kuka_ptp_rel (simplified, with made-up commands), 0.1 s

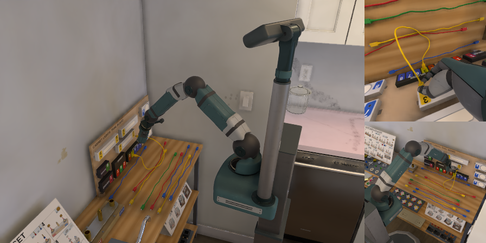R joints 13 47 88 12 -138, 720 -190 1020, 69 -57 -44, -6 56 -83, 2, tips 14 35 124, 16 59 125, 7 45 63. Torso joints 752. Camera -151 1131 1940, 36 -81 -47, -91 -41 0

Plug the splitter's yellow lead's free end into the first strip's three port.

PTP_REL {A1 0.00, A2 -0.06, A3 -0.05, A4 -0.12, A5 1.19}
GRIP(0.0)
